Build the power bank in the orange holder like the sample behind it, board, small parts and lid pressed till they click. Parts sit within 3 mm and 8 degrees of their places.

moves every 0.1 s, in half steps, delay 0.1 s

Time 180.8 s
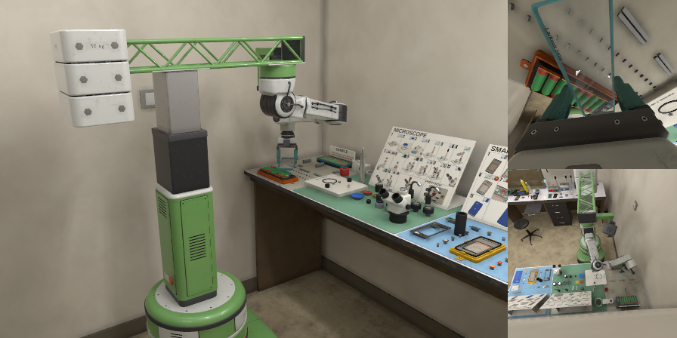C517 R537658797500598480600500500077e591585744

R451498447498418500500e490488516
R461504457500434500500
R475508473500456502500
R484512486500474502500
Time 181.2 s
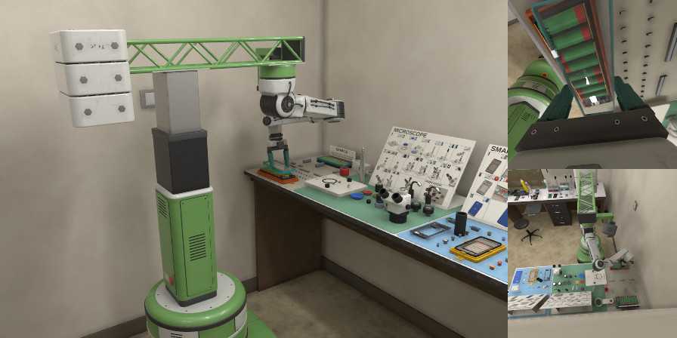C517 R529659788510598482587500549077e589584746

R492510494
R498502498500498500500
R500498500
hold
R500500500
R500508500
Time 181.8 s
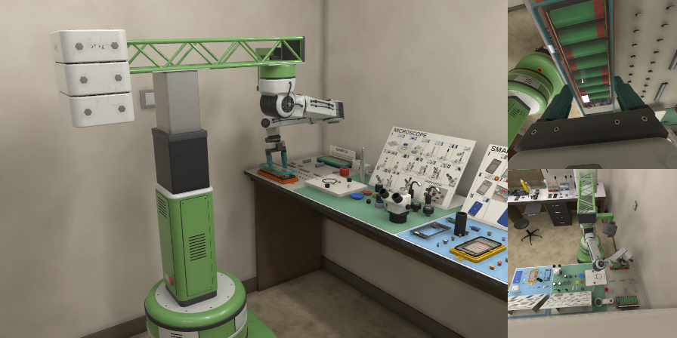C517 R528660787511598482585500553077e588584747

R500514500
R500516500
R500516500
R500512500
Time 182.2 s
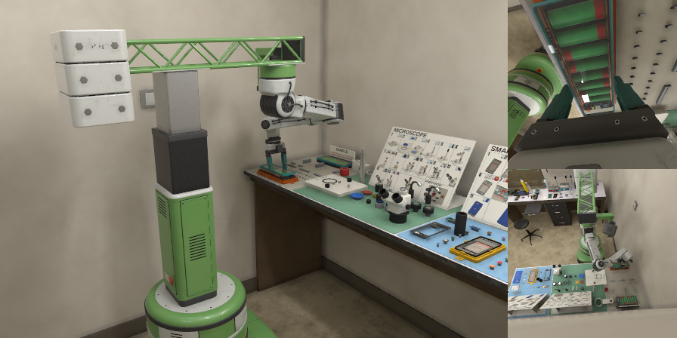C517 R528663787511598482585500553077e588586747

R500508500
R500510500
R500512500
R500516498
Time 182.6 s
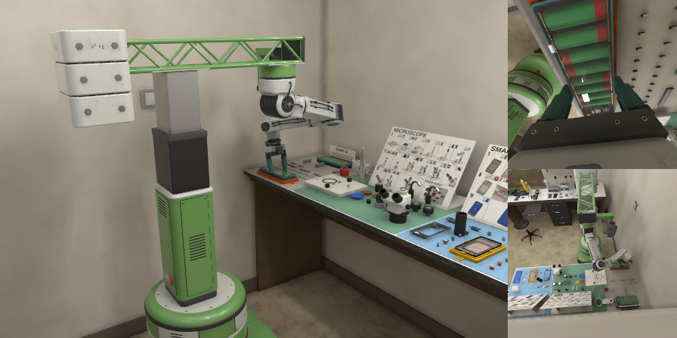C517 R528665788511598483585500553077e588587747

R500522498
R500522498
hold
hold
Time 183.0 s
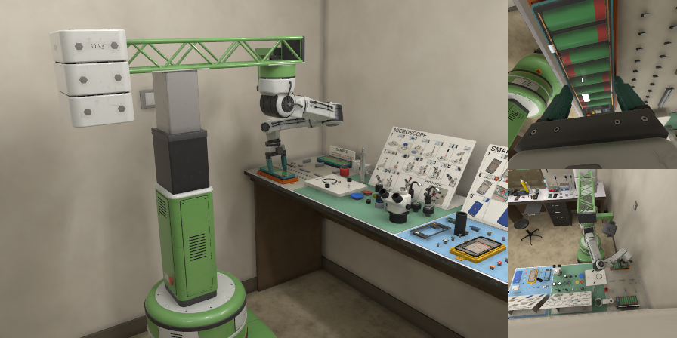C517 R528665788511598483585500553077e587587747

R500514498
R500510498
R500504498
R500500500500500500510
R500498500
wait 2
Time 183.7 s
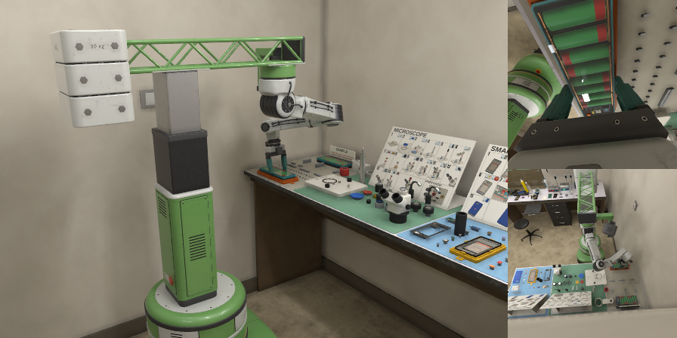C517 R528665788511598483585500553081e587587747

hold
hold
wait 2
R500484498
R498466498
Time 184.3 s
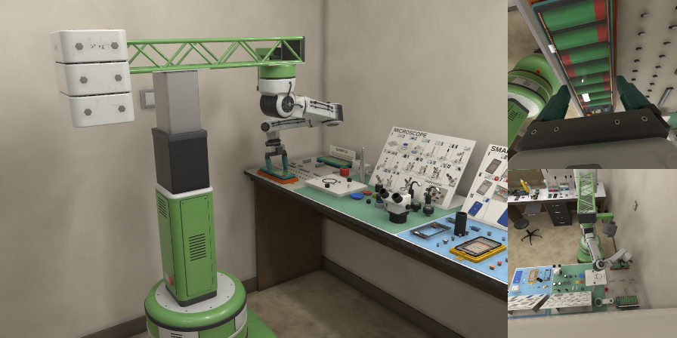C517 R528664787511598483585500553087e588587747

R490444494504500502500e512468498
R478428488508500506500e516462494
R465416475514500510500e520462488
R455414471518500512500e518472486
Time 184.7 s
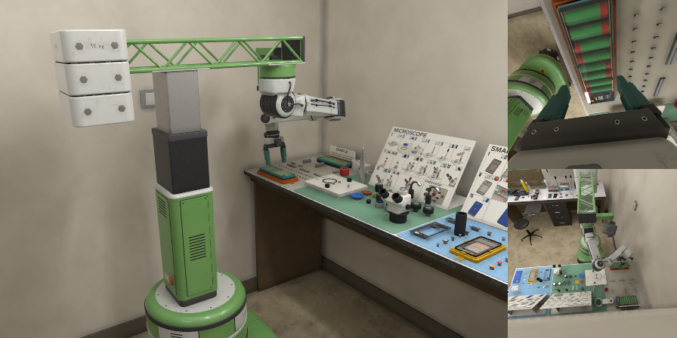C517 R523649785507599489585500553087e591579745

R457428471516500510500e516480488
R464446477514500508500
R476474486508500506500
R486494492504500504500
